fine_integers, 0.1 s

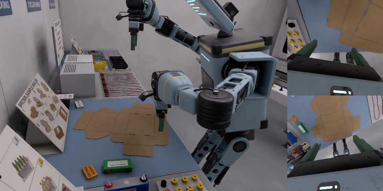R 498 -10 463, 0 0 -100, 0 -100 0, 110. L 347 240 170, -5 -4 -100, 6 -100 4, 110. Base. Camera 414 1043 647, 2 -92 -40, -100 -4 5
49799,-1042,46301,31367,-4,21,11000,34660,23955,17003,30991,882,-721,11000,0,0,0

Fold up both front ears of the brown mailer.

49795,-1042,46282,31370,-7,14,11000,34431,23011,17005,31361,213,-318,11000,-2,0,0
